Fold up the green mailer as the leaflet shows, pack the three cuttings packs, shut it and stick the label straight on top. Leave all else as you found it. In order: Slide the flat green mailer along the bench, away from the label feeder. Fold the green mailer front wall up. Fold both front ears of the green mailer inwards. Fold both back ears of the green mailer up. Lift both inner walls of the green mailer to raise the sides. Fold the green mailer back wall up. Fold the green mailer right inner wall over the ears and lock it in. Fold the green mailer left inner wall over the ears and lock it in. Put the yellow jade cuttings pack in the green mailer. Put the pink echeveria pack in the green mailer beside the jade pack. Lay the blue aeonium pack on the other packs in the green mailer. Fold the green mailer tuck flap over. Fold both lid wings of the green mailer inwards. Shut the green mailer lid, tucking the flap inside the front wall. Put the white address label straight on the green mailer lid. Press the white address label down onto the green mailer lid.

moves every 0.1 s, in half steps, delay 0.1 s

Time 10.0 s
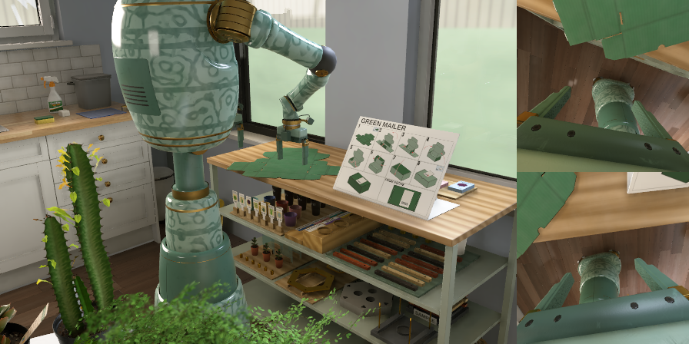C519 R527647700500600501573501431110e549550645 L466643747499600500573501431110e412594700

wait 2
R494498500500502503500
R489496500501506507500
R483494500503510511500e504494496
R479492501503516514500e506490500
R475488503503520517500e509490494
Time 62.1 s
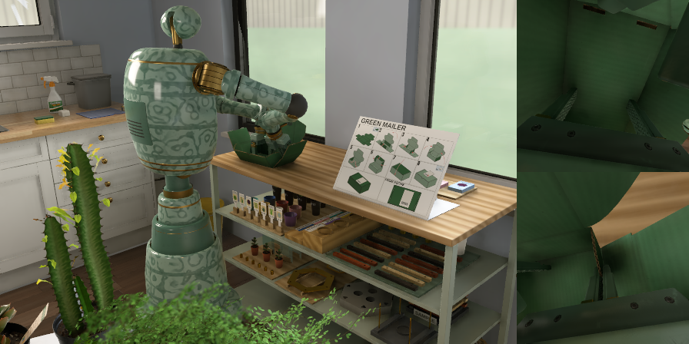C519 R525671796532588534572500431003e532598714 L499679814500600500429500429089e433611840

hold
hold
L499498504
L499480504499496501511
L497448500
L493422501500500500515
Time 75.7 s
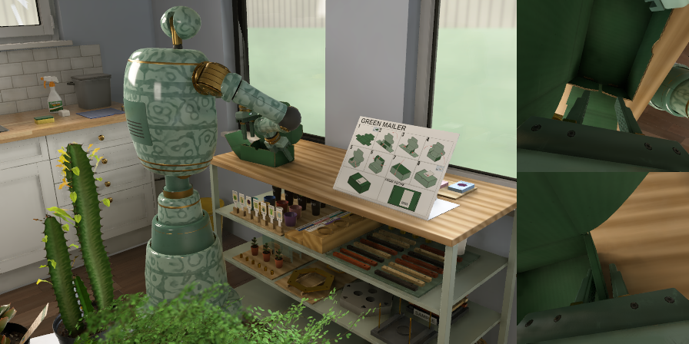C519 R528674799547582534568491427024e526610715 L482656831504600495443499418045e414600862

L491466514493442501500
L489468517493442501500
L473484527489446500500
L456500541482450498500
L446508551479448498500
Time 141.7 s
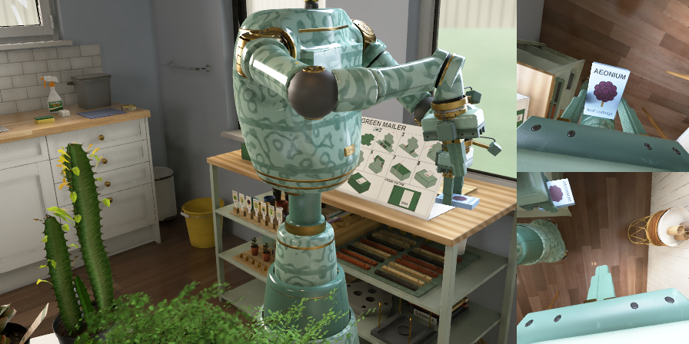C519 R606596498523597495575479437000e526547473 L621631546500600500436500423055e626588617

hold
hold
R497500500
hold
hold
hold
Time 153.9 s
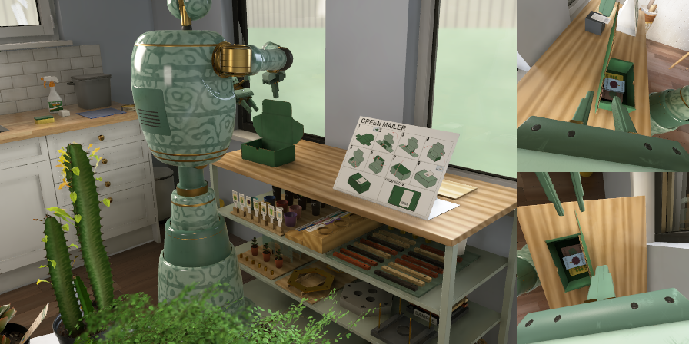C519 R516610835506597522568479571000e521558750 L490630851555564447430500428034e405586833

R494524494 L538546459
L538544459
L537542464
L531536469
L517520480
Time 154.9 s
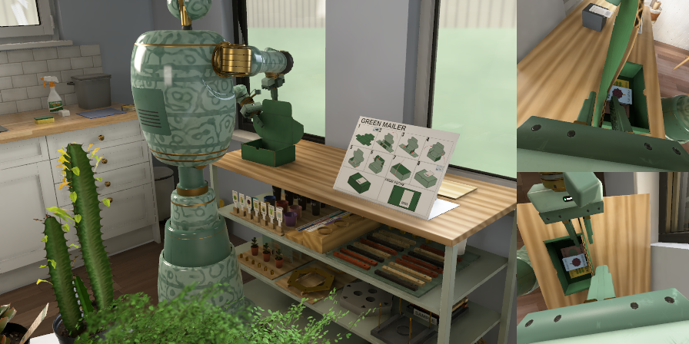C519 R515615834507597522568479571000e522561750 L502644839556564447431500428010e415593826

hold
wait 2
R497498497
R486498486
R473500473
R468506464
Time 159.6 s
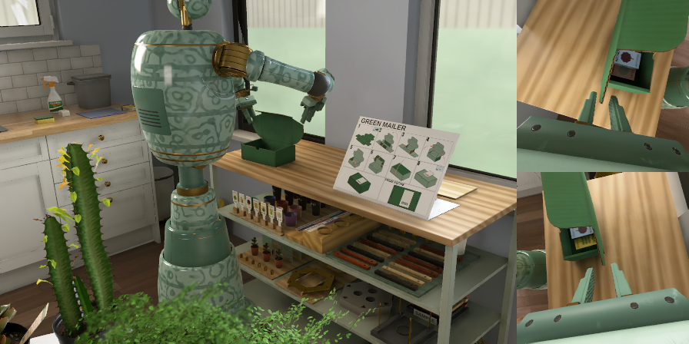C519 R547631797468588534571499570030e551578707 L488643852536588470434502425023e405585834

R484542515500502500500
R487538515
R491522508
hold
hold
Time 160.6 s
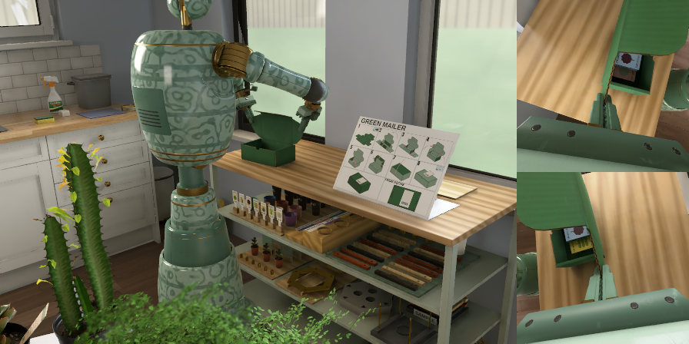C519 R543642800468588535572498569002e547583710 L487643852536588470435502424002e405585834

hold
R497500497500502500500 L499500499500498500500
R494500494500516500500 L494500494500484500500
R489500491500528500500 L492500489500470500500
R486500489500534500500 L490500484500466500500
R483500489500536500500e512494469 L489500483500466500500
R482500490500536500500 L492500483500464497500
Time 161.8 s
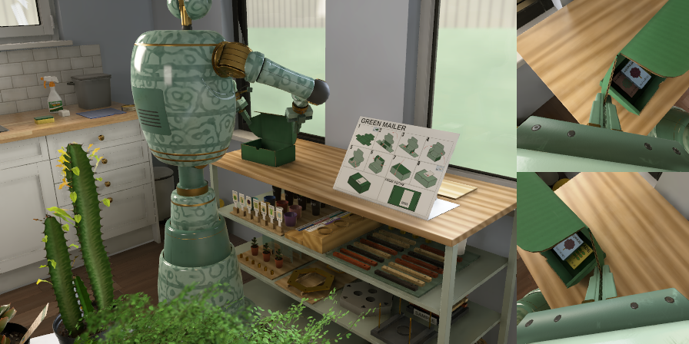C519 R537642797491587548597496524002e551583699 L484643845549587494481504402002e387587834

R480502497503536500500 L497502480500466497500
R479502498503534500500 L497502480500466497500
R480502500504534499500 L500504480500466497500
R480502500504534499500 L500504480500466497500
R479502501504534499500 L502504479500466494500
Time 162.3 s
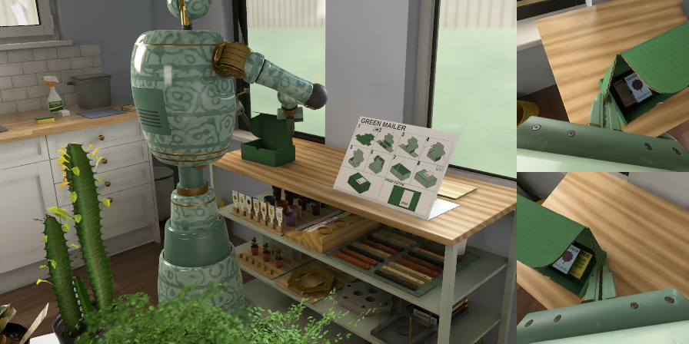C519 R532642796509585551599496490002e548587699 L484644840551585512516505401002e384590832

R480504503504534499500 L503504480500466494500
R480504506506534500500 L504504482500468494500e514520489
R482504507507534499500 L504504482500468494500
R482502507507534499500e474524525 L507504482499466493500
R482502507507532499500e473524527 L507504482499466493500
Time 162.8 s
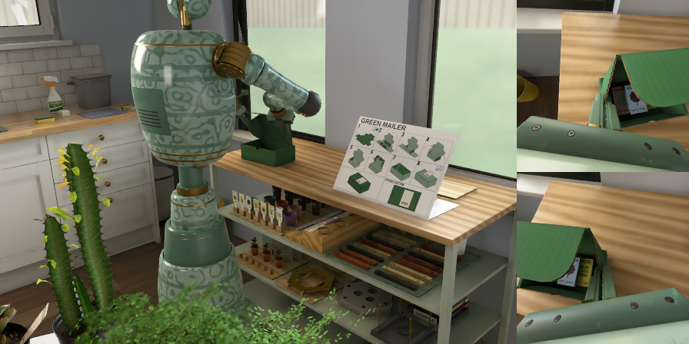C519 R527643796527582550590496457002e543595703 L484644835548582530547504412002e386596828

R482504507507532499500e469528525 L507504482500468492500
R482506507510532499500e464530524 L509506483501470490500
R483508506513526496500 L506510483504474487500
R484512501516518490500 L502514484510480485500
R486518494520510483500 L494518486517490480500
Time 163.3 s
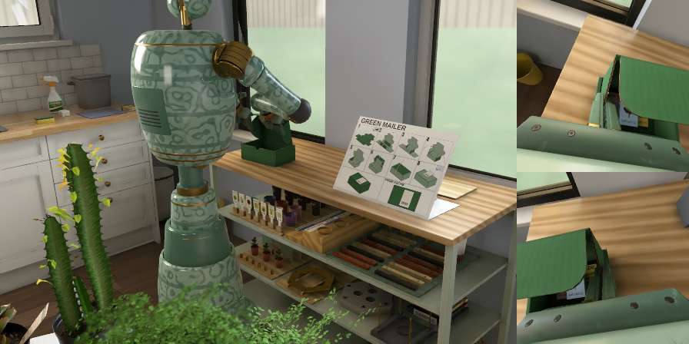C519 R522644798544577547573500431002e534602709 L486646831544577546572500431002e392605821

R486522491523502478500 L490524487523498478500
R486524489523498475500 L489526489524502476500
R489526489524500473500e485520487 L489526489524502476500
R490526490524500473500 L490528490524500476500
R493526493523498475500 L493526490523500478500e489516477
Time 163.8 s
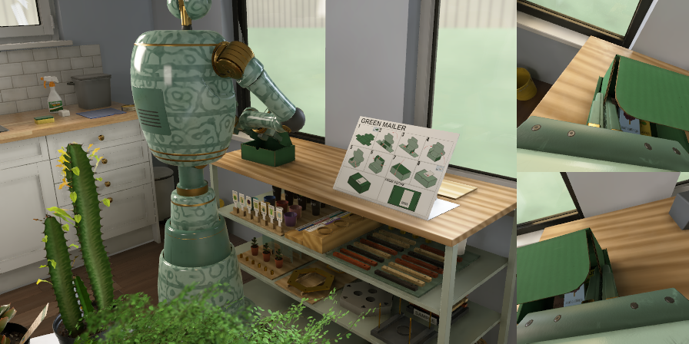C519 R519650796559555559570502428002e529609705 L484651828556554562575498434002e385611814

R493516496513498485500 L496516493514502489500
hold
R499502501500500500500
L501502499
hold
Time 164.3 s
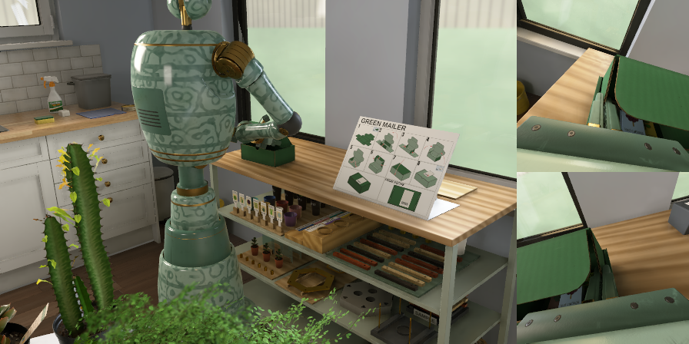C519 R518653795565541565570503428002e526612704 L483655827562540568575498433002e383613811

R500500500499498499514 L501502499499500501500
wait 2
R500500500500500500500
R499498499
R487492487
R475484474
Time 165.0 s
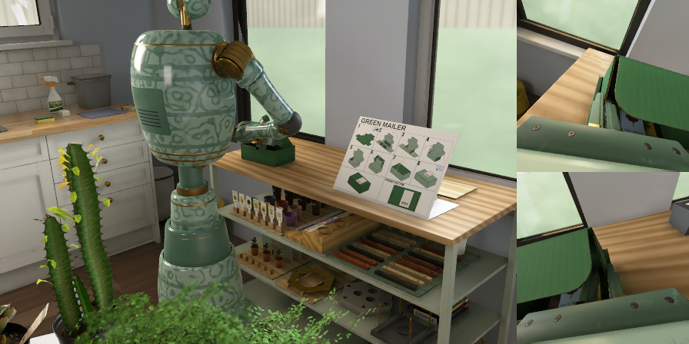C519 R518653794564541565570502429017e526612704 L483655827561541568575498434002e383614811

R469480469
R473478470497498500500
R495476466483482500500e538476473
R517474461469466500500e582440467
R526466466462456501500e595418471
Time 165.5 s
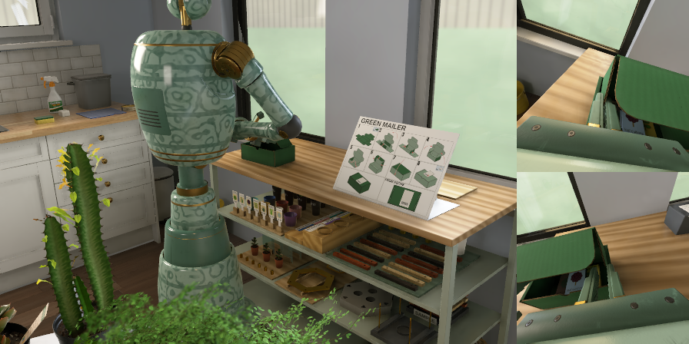C519 R512648786560544566574499433016e528612697 L483655827562541567574498433002e383613811

R521458479456452501500e586406482
R516448496456452501500e574400501
R508442509455452502500
R504442513453450501500
R501444516456450501540
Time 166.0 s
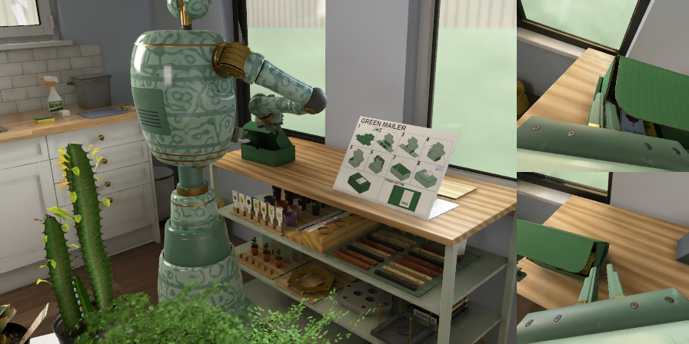C519 R517636782531570564595480476016e549587695 L483655827562541567574498433002e383614811

R497452523455452502540
R488462531455452502540
R474482548458452503513
R463500562458452503500
R457512570456452501500
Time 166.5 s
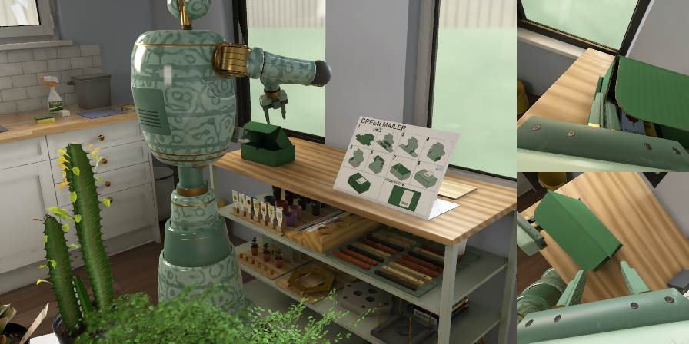C519 R514626790507592538594481529062e553567711 L483655827562541568575498433002e383614811

R454518573456452501500
R454518568459454501500
R461514558466460500500
R479508532480476500500
R494502508
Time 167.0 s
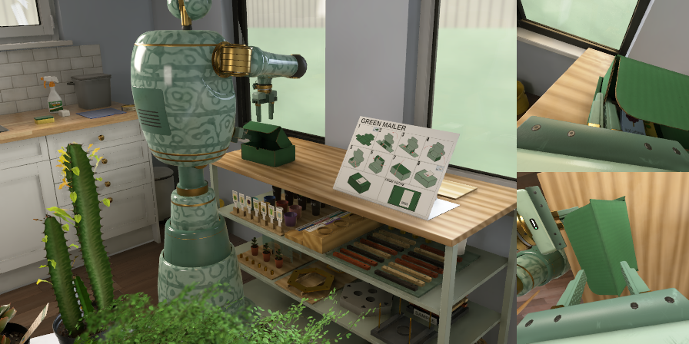C519 R502630808498600500571502570062e531564742 L483655827562541567574498433002e383614811

hold
hold
hold
hold
R499516499
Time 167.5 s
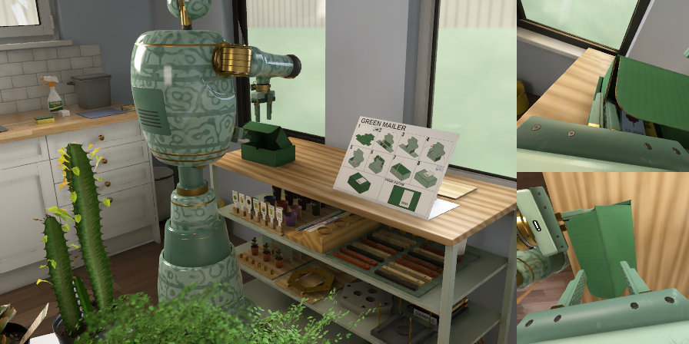C519 R501630809498600497569503572062e529565744 L483655827562541567574498433002e383614811

R499534496499500501500
R497540494497500503500
R497536497 L499502501500500500516
R497522497
hold
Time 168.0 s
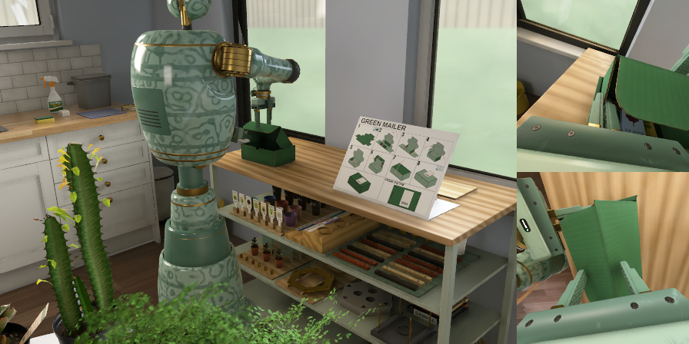C519 R500638808496600496569505572062e527569744 L483655827562540567574498433002e383614811

L500498500
L496496496
L479486479
L462476462
L458474460500504503500
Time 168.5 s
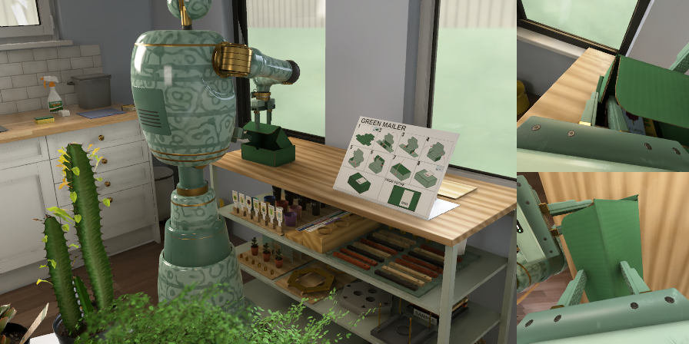C519 R500639808496600496569505572062e527570744 L481654825562541567574498433018e381614810

L463478474499510504500e465482512
R500500500499500501500 L475488497496520507500e466460539
L483494517496528510500e467442555
L486498525494532511500
L486498528493534513500
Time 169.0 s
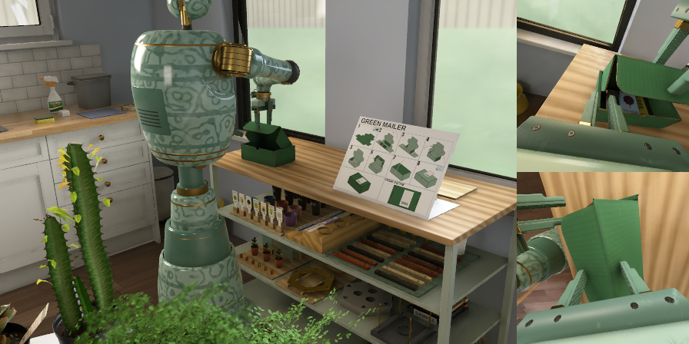C519 R500639808496600496569506572062e527570744 L473649821568546557564500424018e371606816

L486498525493534513500
L490500524493532513482
L507510521496524510500
L525520517497516506500
L542530509
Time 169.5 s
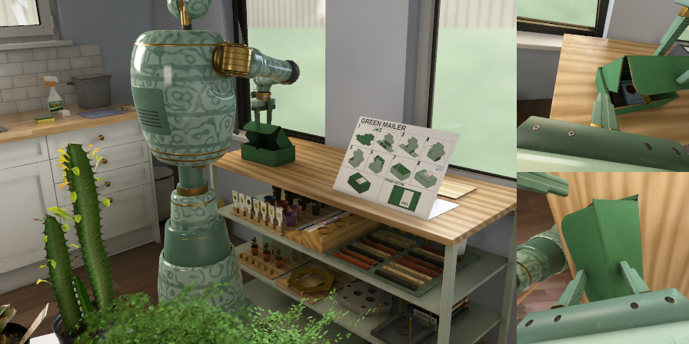C519 R500639808496600496569506572062e527570744 L471650828575557533540500408000e366590827

R499502499501500499500 L548536506
R499514499510500490500 L533538502
R500526497519500482497 L510534499
R499534499521500479500 L499520499
R500538500519500482493 Le503498503
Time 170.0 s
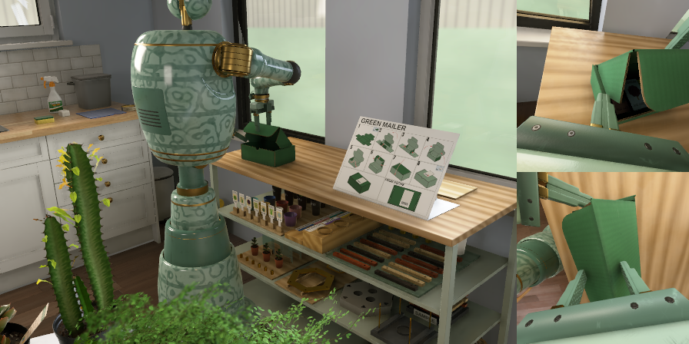C519 R500642808503600503569496572060e529571743 L480659830576557530537500407000e374596826

R506540506516500485500
R510540510513500487500
R507526507507500493500
hold
hold
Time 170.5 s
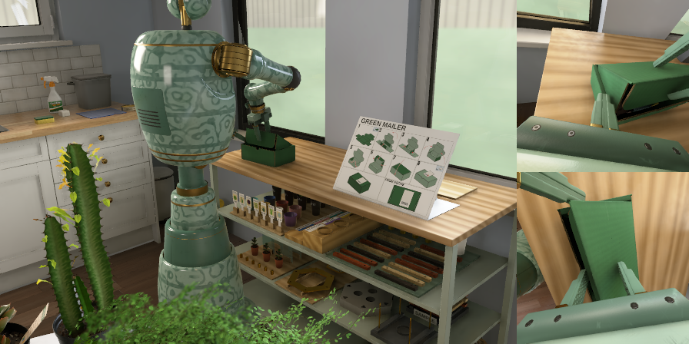C519 R501650809516597517568477570054e528576741 L480659830577557531537500407000e375596826

hold
R500512494496500504504
R496522490490502510503
R494524489484502515500
R494524489480502520497
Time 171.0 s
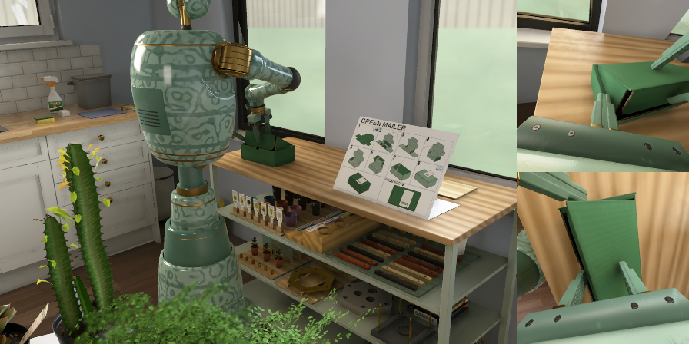C519 R500652808513598514569481570058e528577741 L480659830577556531537500407000e375596826

R496528490480502520500
R494534491481500518500
R499528496
R500520497
R501516499499502499500
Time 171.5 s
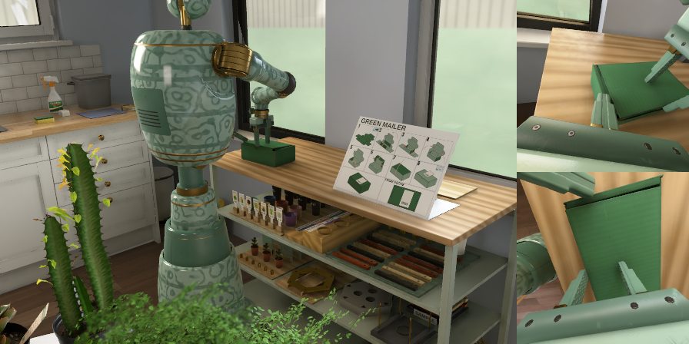C519 R499658807499600500570501572057e523581742 L480659830577556531537500407000e375596826

R501514499
R501508499500500500500
hold
hold
R501496499500500500503 L497498500
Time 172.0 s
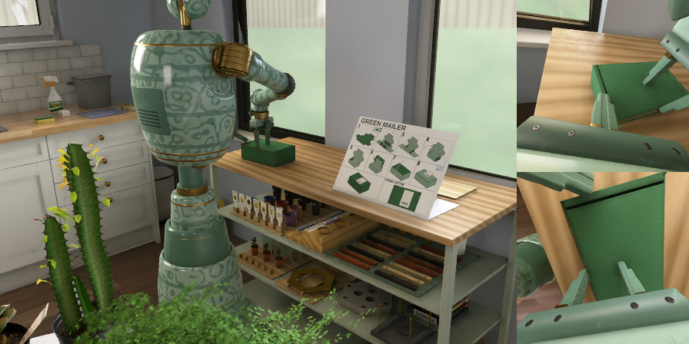C519 R499660807500600500570500571055e523582742 L480659830577556531537500407000e375596826

R501484499500500500503 L496486499
R500472500 L497474500
R504468496500500500527 L503468497500500503540
R530472485499500499500 L521466493491494514500
R560474475500502497500 L543464486481486530500
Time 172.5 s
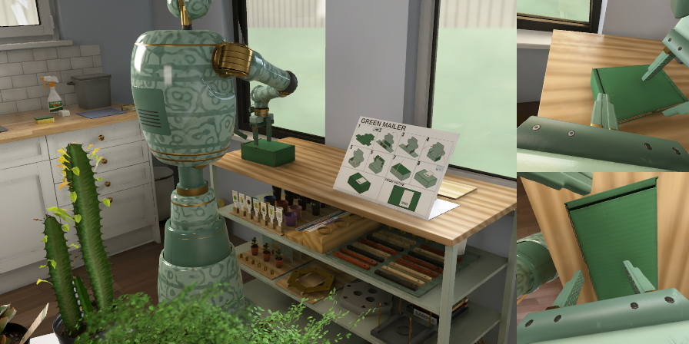C519 R499655806500600500570500571085e525579742 L480655829576558530537500407002e374593828

R585472467501504496500e557472461 L560458478474482542500
R596470458500504494500 L567450471471480548500
R598468457500502494500 L567444468470478549500e648446511
R597470455500502494500 L567442468469478551500
R598472454500502494500 L568440469469476551500
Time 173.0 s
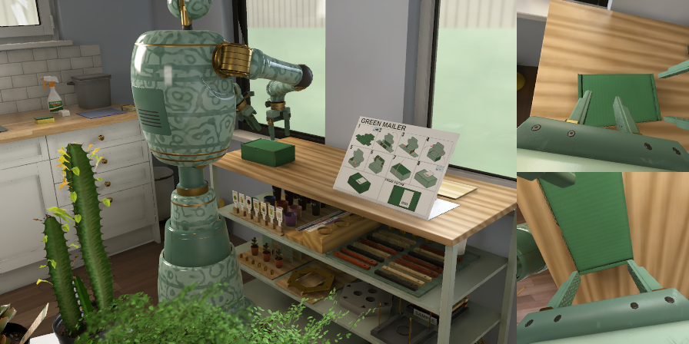C519 R522647798505600501572496570085e540572730 L495643824545586524554495416040e403584835

R599474456501502496500 L567440465469476548500
R598476454501504496500 L560444467473480544500
R598480454501504496500 L547454473477484537500
R598482454503502494500 L526474483486490520500
R598486454504502496500 L506492494
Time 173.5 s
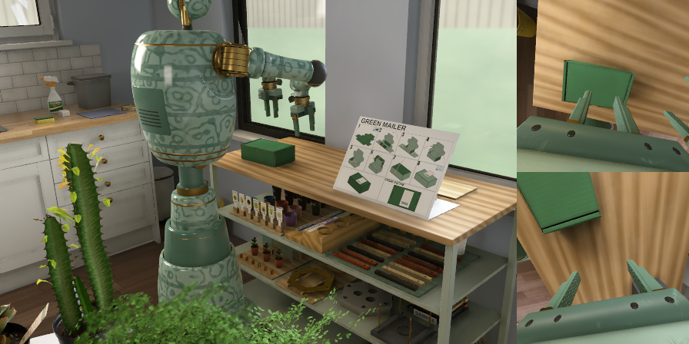C519 R549641786509600503573492568085e551568714 L512628817502600502571500429040e439568824

R597490455504504496500
R599492456 L497500500500500500500
R599498456503504497500
R599502456506504497500
R599504456506504497500e504500476
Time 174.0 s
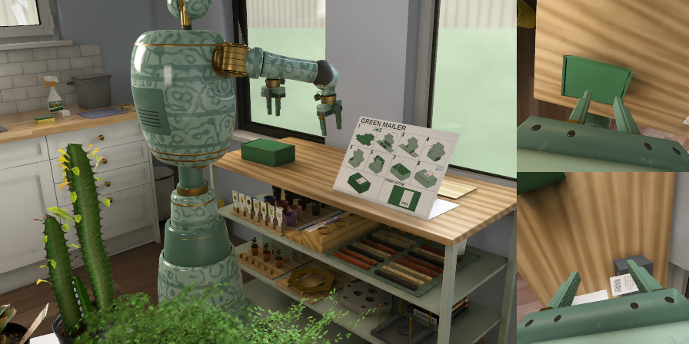C519 R577638774512599506575487565085e555567702 L513627816499600500572500430040e441567822

R598506457506504497500e503500489
R589508462506502497500
R574508469504502499500
R540504483
R511500494
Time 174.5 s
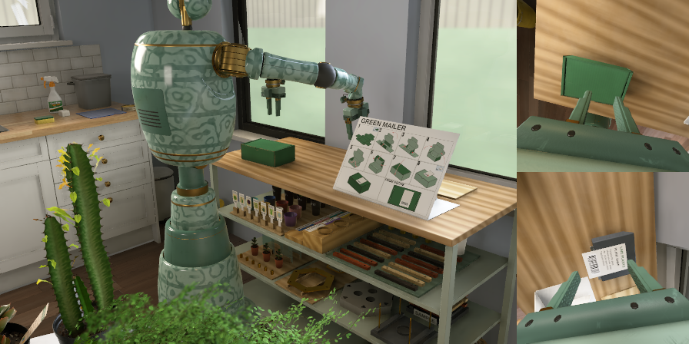C519 R602640763513599511576484562085e556569699 L513627816500600500572500430040e441567822

hold
hold
hold
hold
R499500501
hold
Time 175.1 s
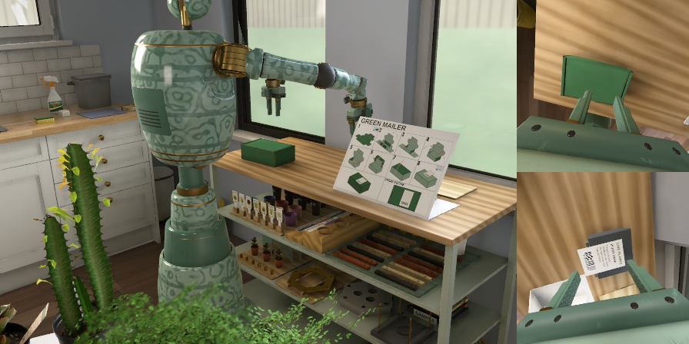C519 R604641763513599511577483562085e555569700 L513627816499600500572500430040e441567822

R499498501 L500498500
hold
hold
hold
R496526493503502497500
R494552486504502496500
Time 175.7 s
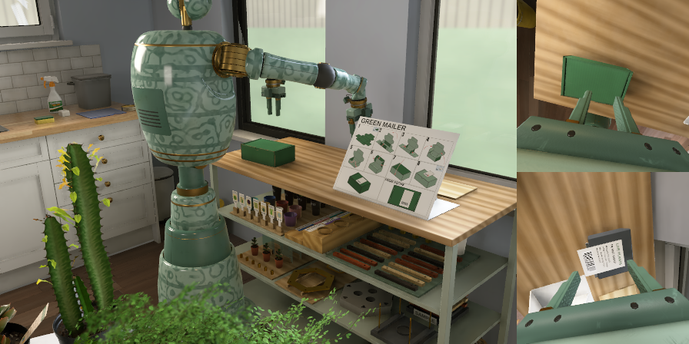C519 R604641763514598511577483562085e555569700 L513627816500600500572500430040e441567822

R496564484
R496566490503500497500
R496564496
R500552500
R507528504
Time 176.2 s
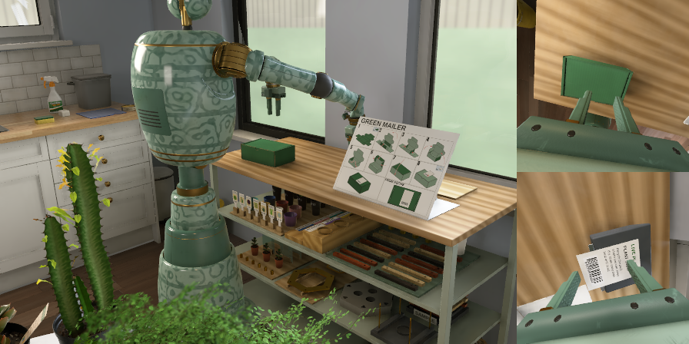C519 R603659760516598513577480561085e553577699 L513627816500600500572500430040e441567822

R513506510
R513488510
R510476507
R513472510
R511478509
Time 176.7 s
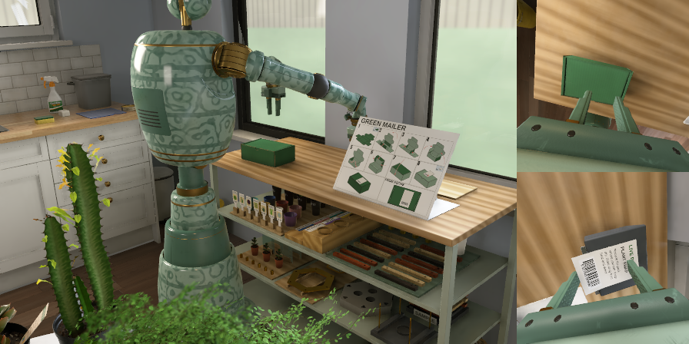C519 R606658762516598513577479561085e551579705 L513627816500600500572500430040e441567822

R515480513
R514482511499500499472
R501492504
R490500493500502500460
R482506484501502499471
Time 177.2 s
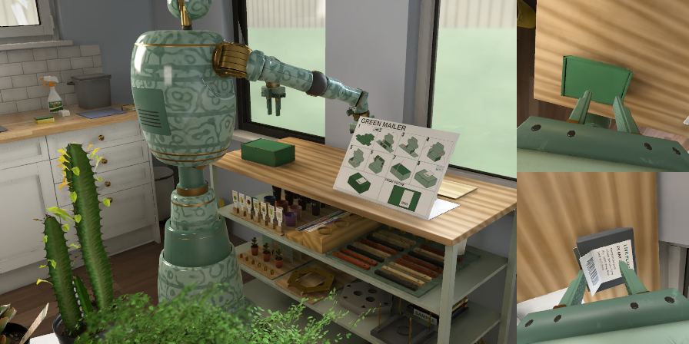C519 R608654765516598512577480561045e550577710 L513627816500600500572500430040e441567822

R476508479501500499460e519492448
R473506479501500501472
R470506479
R479504484
R486504489
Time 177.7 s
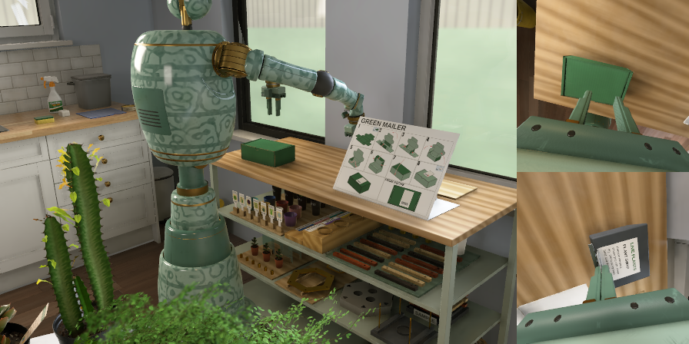C519 R602656760517598514577478560000e554576698 L513627816499600500572500430040e441567822

hold
hold
R497504497
hold
R497502497
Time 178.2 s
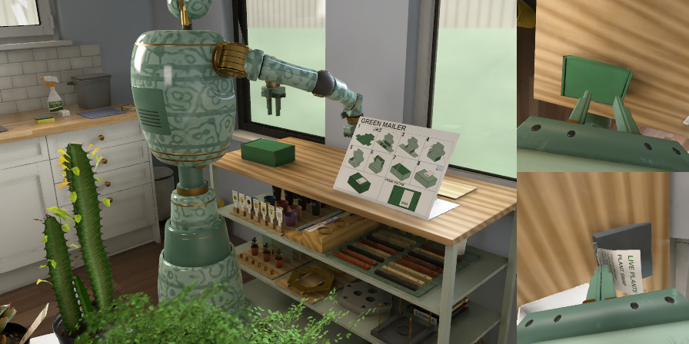C519 R601656759517598514577478560000e554575696 L513627816500600500572500430040e441567822

R503488503
R511472509
R517460514
R520456517
R524454519
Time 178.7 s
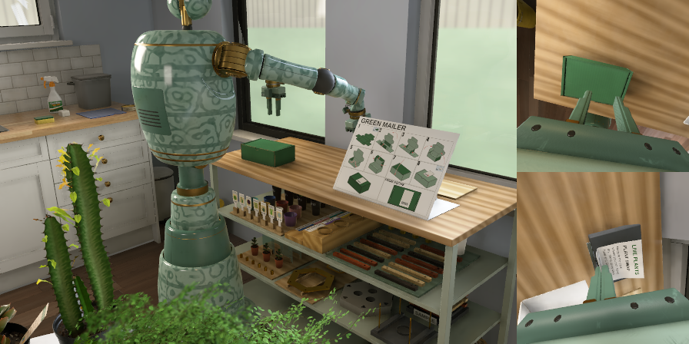C519 R604650761516598513577479560000e555573697 L513627816499600500572500430040e441567822

R528452520
R527450521
R527444521
R520440514
R508440506
